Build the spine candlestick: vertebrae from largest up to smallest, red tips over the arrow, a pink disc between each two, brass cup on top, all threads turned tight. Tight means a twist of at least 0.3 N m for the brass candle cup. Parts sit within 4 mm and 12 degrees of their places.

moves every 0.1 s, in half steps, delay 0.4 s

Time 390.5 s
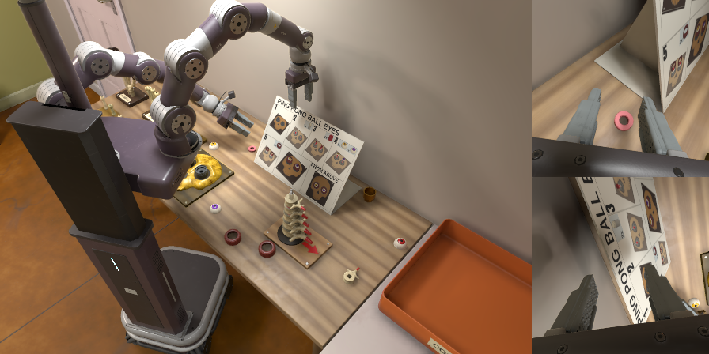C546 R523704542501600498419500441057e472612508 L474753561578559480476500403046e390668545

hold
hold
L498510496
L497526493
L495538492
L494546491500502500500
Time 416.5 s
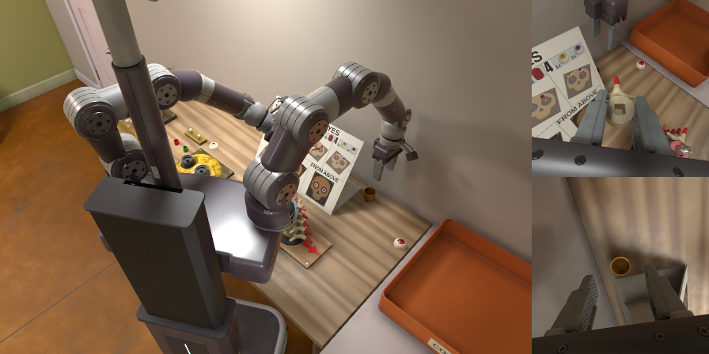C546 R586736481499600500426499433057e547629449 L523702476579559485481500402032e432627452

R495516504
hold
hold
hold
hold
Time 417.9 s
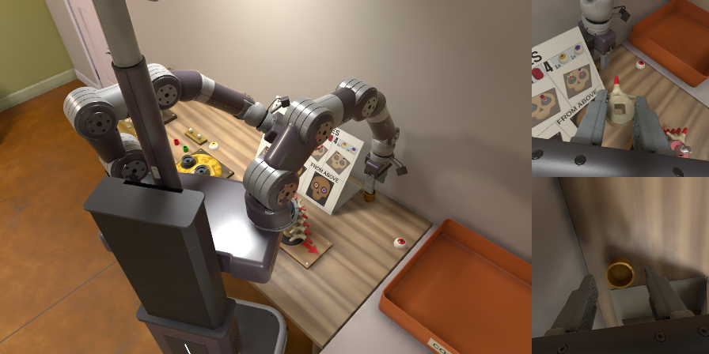C546 R584753485500600500429500429057e550643455 L523702476579559485481500402032e432627452

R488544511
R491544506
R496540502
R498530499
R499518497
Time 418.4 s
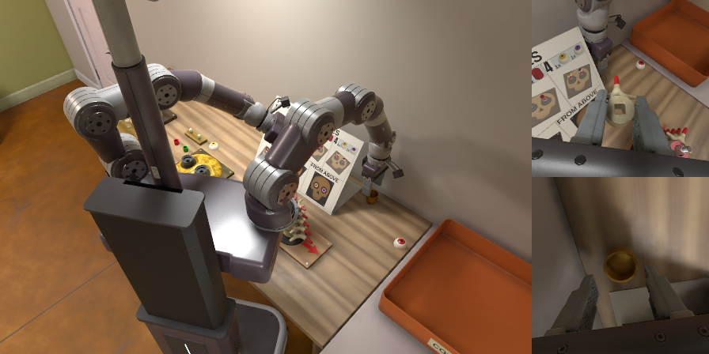C546 R582760487500600500429500429057e550647457 L523702476579559485481500402032e432627452

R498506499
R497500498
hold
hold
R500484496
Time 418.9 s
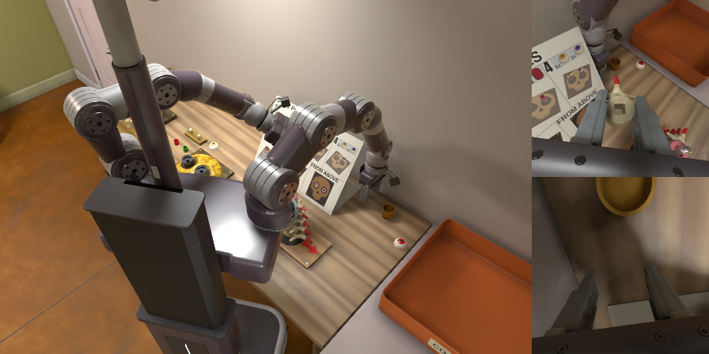C546 R582769488500600500429500429057e551656459 L523702476579559485481500402032e432627452

R503468492
R505454484
R510448473
R524452458
R535462444
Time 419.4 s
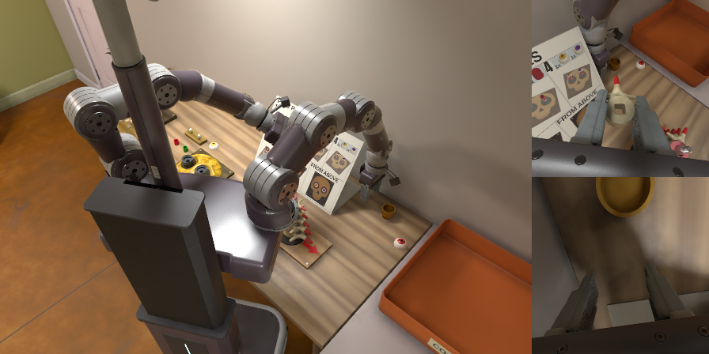C546 R582767487500600500429500429057e551655459 L523702476579559484481500402032e432627452

R541472438
R539480442
R527486456
R516490470
R507494485
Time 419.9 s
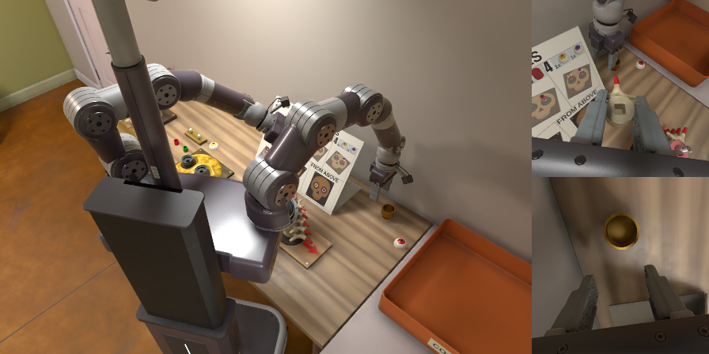C546 R589756477500600500429500429057e553645452 L523702476579559484481500402032e432627452

R501496494
hold
hold
R497512498
R497526498
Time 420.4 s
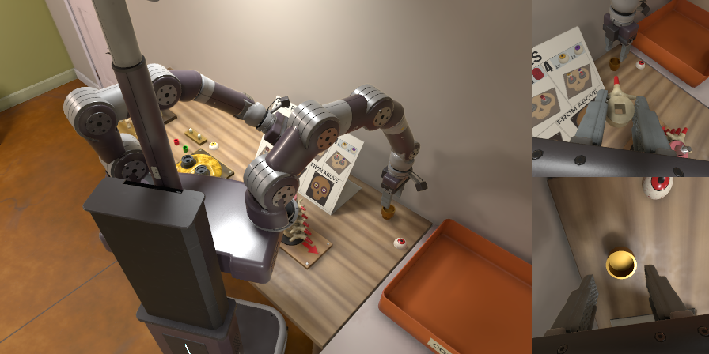C546 R595753468500600500429500429057e556642445 L523702476579559485481500402032e432627452

R497538498
R497546498
R497546498
R498538499
R498526499
R498516499
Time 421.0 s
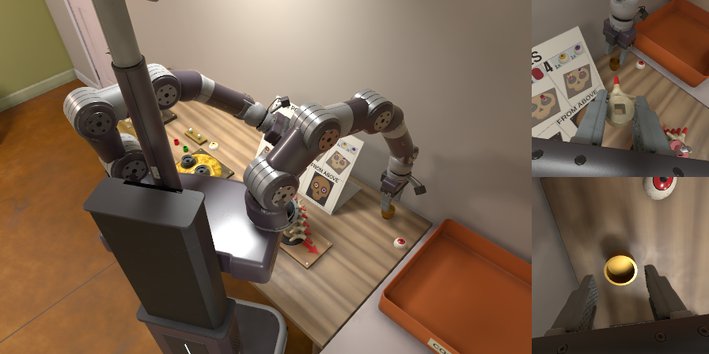C546 R594759468500600500429500429057e558647446 L523702476579559485481500402032e432627452

R497506498
R497502498
R498498499
hold
R498496499500502500495
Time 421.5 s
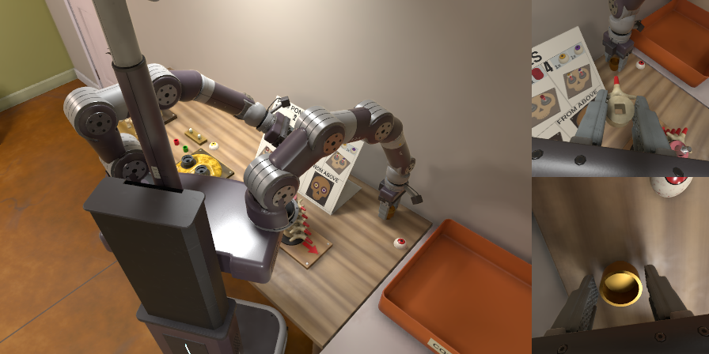C546 R594769468500600500429500429057e559655447 L523702476579559485481500402032e432627452

hold
R498498499500500500495
hold
R498498499501500498495
hold
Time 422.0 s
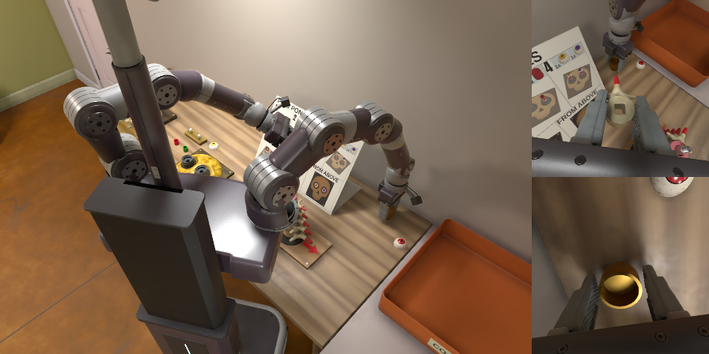C546 R594769468500600500429500430052e559655447 L523702476579559485481500402032e432627452

R498496499500500500495
hold
R498494499 L497500498
R497480498 L497508498
R497462498 L498518499
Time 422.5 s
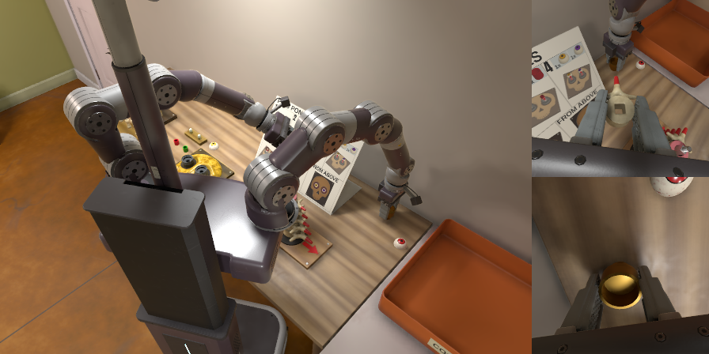C546 R594769468500600500429500430043e559655447 L523702476579559485481500402032e432627452

R493444500500508500500e498480496 L497522501e513510510
R487432502500516500500 L497520501e513506510
R479432503500524500500e486466496 L497510501501500498500e507504507
R471442505500532500500
R468448506500536500500 L497498498
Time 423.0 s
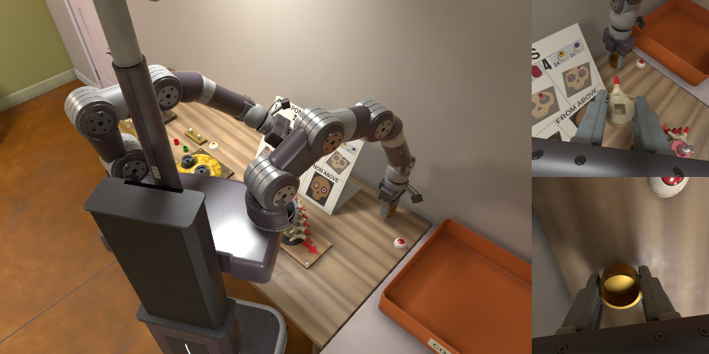C546 R594765468500600500429500430043e559652446 L523705476579559484481500402032e432629452

R469446504500536500500
R469450504500536500500
R471452505499536502500
R470452507499536502500
R470452507500536500500
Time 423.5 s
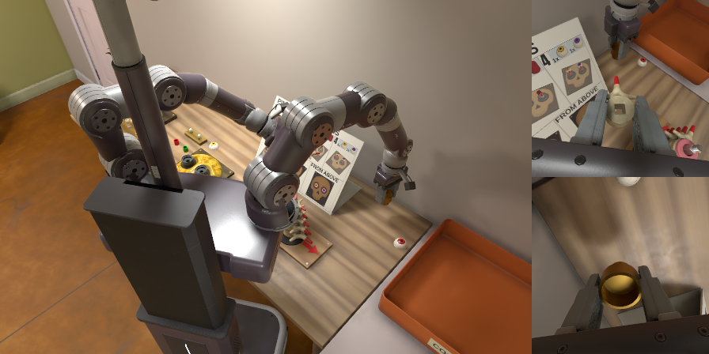C546 R589750470501600500414501449043e551639445 L523708476579559484481500402032e434630454

R471452505500536500500
R471450505502536501500
R471450505502536501500
R471452505500534500500
R471452505500534500500
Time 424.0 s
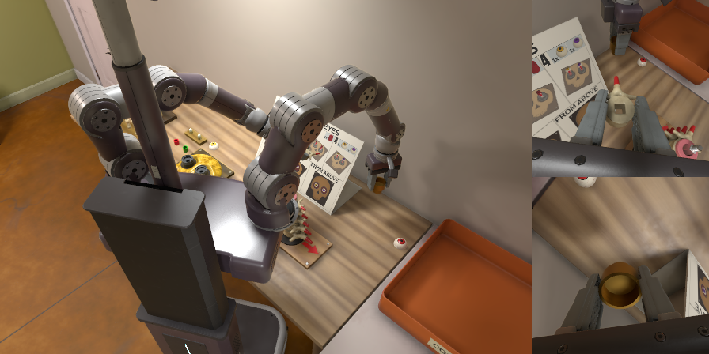C546 R581737471501600500402501480043e544627444 L523708476579559484481500402032e434630454

R470452507499536502500
R470452507499536502500
R471452505500536500500
R471452505500536500500
R471452505500534500500
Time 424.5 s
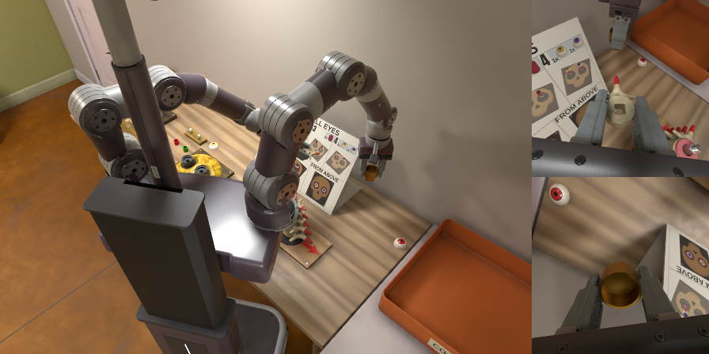C546 R574725473501600500401501514043e536617442 L523708476579559484481500402032e434630454

R474456505500532500500
R476462504500528500500
R482472503500520500500
R487482502502512501500
R493488500502506501500
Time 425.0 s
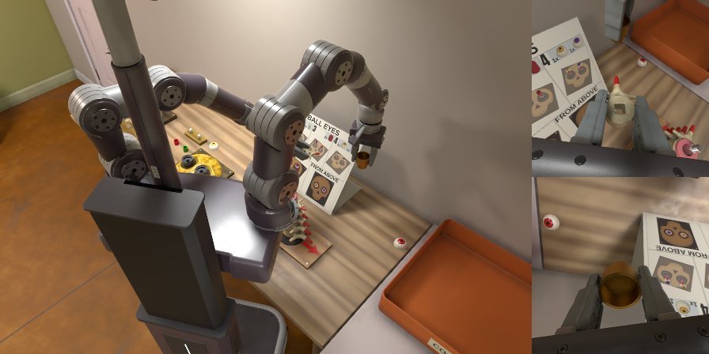C546 R566712475501600500411501546043e528609439 L523708476579559484481500402032e434630454

Re505490508
hold
hold
hold
B500503494
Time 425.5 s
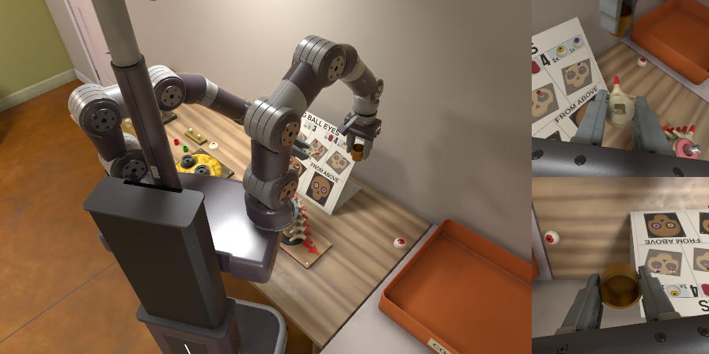C546 R563706476500600500420500560043e524606437 L523708476579559484481500402032e434630454

B499509484
B499516473
B499521462
B500527452
B500532443
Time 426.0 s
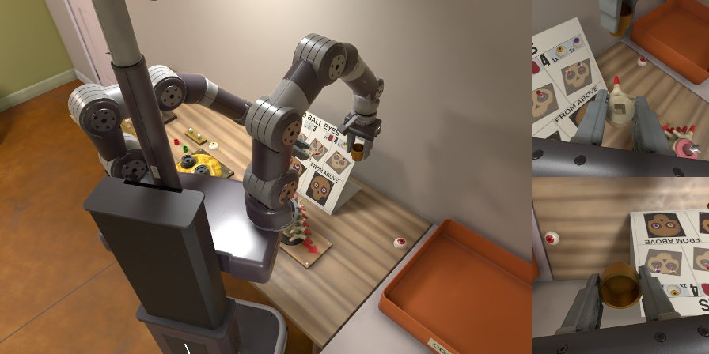C546 R563706476500600500421500561043e524605437 L523708476579559484480500402032e434630454

B500536436
B500539429
B500541425
B500543422
B500544422
